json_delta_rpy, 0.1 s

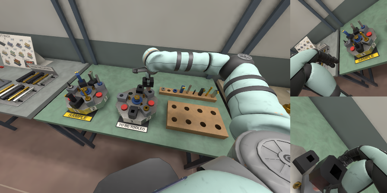R 528 -201 1069, -1 1 -100, 94 -35 -1, 42, tips 13 12 105, 20 66 105, 6 66 105. L 271 329 1275, 0 0 -100, -100 0 0, 81, tips 13 10 103, 18 -89 104, 3 -90 105. Base. Head -19 44. Camera 106 -27 1431, 63 -23 -74, -33 -95 2

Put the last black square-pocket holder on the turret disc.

{"right": {"position": {"x": 9.6, "y": 12.3, "z": -0.1}, "rotation": {"roll": -0.1, "pitch": -0.1, "yaw": -6.5}, "grip": 0.33}}
